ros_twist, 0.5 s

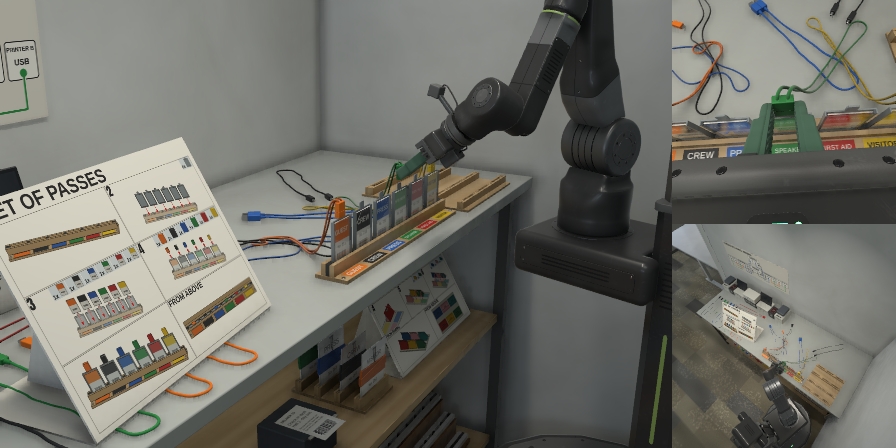R 277 349 1039, 73 21 -65, 28 -96 1, 20. Base. Camera -723 1481 1413, 69 -65 -31, -69 -73 0

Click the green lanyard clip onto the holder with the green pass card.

twist: {linear: {x: 0.004, y: 0.000, z: -0.015}, angular: {x: 0.01, y: -0.01, z: 0.00}}
gripper: {position: 0.000}
cmd_vel: {linear: {x: 0.000, y: 0.000}, angular: {z: 0.000}}
